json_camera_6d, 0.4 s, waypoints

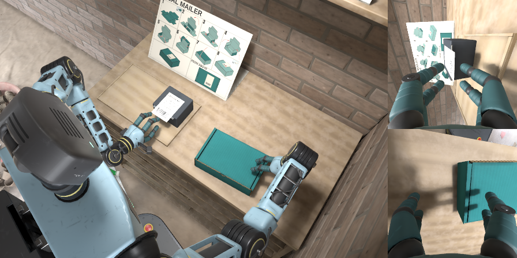R 271 160 1150, -17 37 91, -84 -54 7, 112, tips 18 -66 131, 19 66 131, -19 66 131, -19 -66 131. L -155 -27 1250, 56 -55 62, -16 66 74, 27, tips 18 21 131, 19 -22 132, -19 -23 131, -19 22 131. Base. Camera 1989, -1 -47 -88
{"right": {"position": [0.271, 0.160, 1.150], "rotation": [-0.522, 0.753, -0.401, -0.837, -0.543, 0.070], "gripper": 0.112, "thumb": [0.018, -0.066, 0.131], "index": [0.019, 0.066, 0.131], "middle": [-0.019, 0.066, 0.131], "ring": [-0.019, -0.066, 0.131]}, "left": {"position": [-0.155, -0.027, 1.250], "rotation": [0.811, 0.512, -0.283, -0.158, 0.658, 0.736], "gripper": 0.027, "thumb": [0.018, 0.021, 0.131], "index": [0.019, -0.022, 0.132], "middle": [-0.019, -0.023, 0.131], "ring": [-0.019, 0.022, 0.131]}, "base": [0.000, 0.000, 0.000]}

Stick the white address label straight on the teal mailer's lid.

{"right": {"position": [0.271, 0.160, 1.150], "rotation": [-0.522, 0.753, -0.401, -0.837, -0.543, 0.070], "gripper": 0.112, "thumb": [0.018, -0.066, 0.131], "index": [0.019, 0.065, 0.132], "middle": [-0.019, 0.066, 0.131], "ring": [-0.019, -0.066, 0.131]}, "left": {"position": [-0.154, -0.025, 1.255], "rotation": [0.811, 0.513, -0.282, -0.144, 0.641, 0.754], "gripper": 0.025, "thumb": [0.018, 0.020, 0.131], "index": [0.019, -0.021, 0.130], "middle": [-0.019, -0.020, 0.131], "ring": [-0.019, 0.020, 0.131]}, "base": [0.000, 0.000, 0.000]}
